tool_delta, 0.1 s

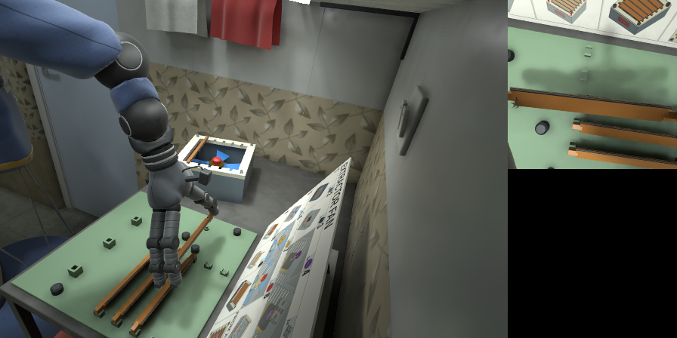R -76 431 427, 34 93 -11, -27 -1 -96, 152, tips 0 -106 167, 15 102 171, -15 106 169. Base. Camera 521, 6 50 86, 99 -11 0

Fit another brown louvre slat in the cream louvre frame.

R492454480501503497500t500503501i500500500m500497501 B500500500
